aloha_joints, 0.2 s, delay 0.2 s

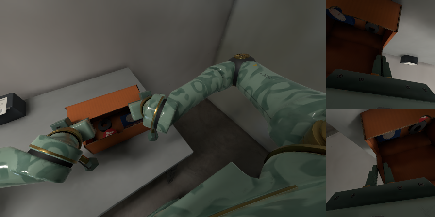R joints 85 37 -92 138 65 -127 144, 486 -125 147, 80 -3 -60, 7 100 3, 18. L joints 98 31 -105 134 66 -118 149, 494 98 146, 80 0 -61, -3 100 -3, 3. Torso joints 252. Base. Camera 169 -37 500, 55 -31 -77, -49 -87 0
[1.717, 0.540, -1.826, 2.342, 1.146, -2.058, 2.594, 0.02, 1.486, 0.645, -1.610, 2.406, 1.130, -2.215, 2.518, 0.16, 0.252, 0.000, 0.000, 0.000]

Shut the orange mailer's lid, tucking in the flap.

[1.719, 0.539, -1.825, 2.337, 1.154, -2.051, 2.586, 0.05, 1.497, 0.657, -1.594, 2.424, 1.185, -2.209, 2.504, 0.16, 0.251, 0.000, 0.000, 0.000]
